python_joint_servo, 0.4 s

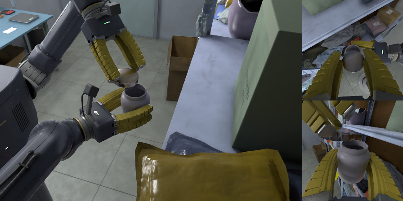R joints 114 43 -90 121 -146 30 64, 584 9 1448, 57 82 -5, 82 -57 0, 74. L joints 144 26 -97 95 -94 82 21, 553 15 1536, 61 -35 -71, -50 -87 0, 61. Camera 733 -469 1888, -18 74 -65, 96 26 3
right.servo_j([1.997, 0.747, -1.565, 2.114, -2.542, 0.516, 1.124])
right.gripper.move(0.074)
left.servo_j([2.512, 0.458, -1.684, 1.659, -1.634, 1.436, 0.358])
left.gripper.move(0.061)

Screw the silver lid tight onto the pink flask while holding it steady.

right.servo_j([1.998, 0.747, -1.565, 2.114, -2.541, 0.516, 1.124])
right.gripper.move(0.055)
left.servo_j([2.467, 0.374, -1.705, 1.519, -1.613, 1.463, 0.268])
left.gripper.move(0.049)
